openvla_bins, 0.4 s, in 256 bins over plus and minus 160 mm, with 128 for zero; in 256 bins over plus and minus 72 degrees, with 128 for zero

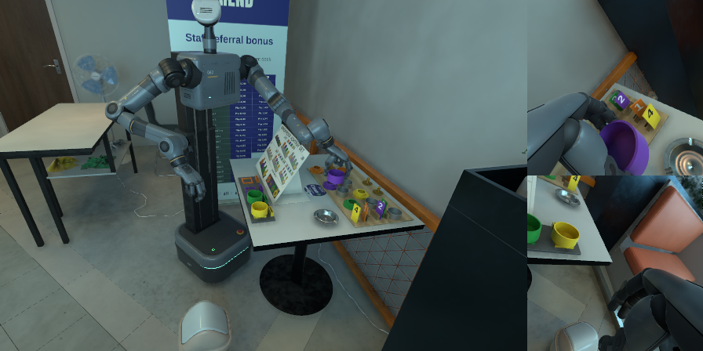R -281 80 1091, -6 88 47, 81 32 -49, 34, tips 17 22 123, 26 72 125, 6 72 124, -13 40 67. L 315 -6 1162, -6 88 47, -99 -10 7, 64, tips 17 -6 124, 27 -87 125, 6 -87 125, -13 -42 57. Base. Camera 1484, 5 -88 -48

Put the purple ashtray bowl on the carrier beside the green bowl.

128 128 128 128 128 128 92 128 128 128 128 128 128 128 128 128 128 128 128 56 135 107 128 134 130 132 127 128 128 128 128 128 128 128 128 128 127 127 128 128 128
